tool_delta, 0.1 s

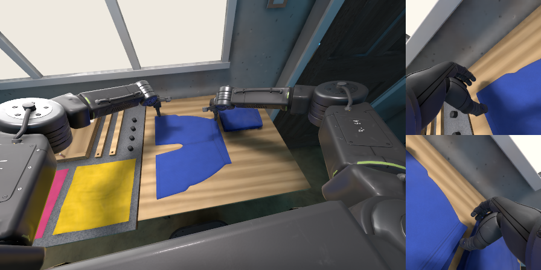R 54 521 502, 0 100 0, -20 0 98, 51, tips 13 8 104, 17 71 106, 4 71 105, -10 70 102, -23 71 92. L -217 516 525, 0 100 -1, 20 -1 -98, 52, tips 13 -6 105, 18 -72 106, 4 -70 106, -10 -70 102, -23 -71 92. Base. Head -11 54. Camera 605, 0 81 58, 100 0 0

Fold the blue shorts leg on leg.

R503504519500500500492t500505500i500496500m500496500r500496500l500498500 L492492523500500500495t500498500i500503500m500503500r500502500l500502500 B500500500
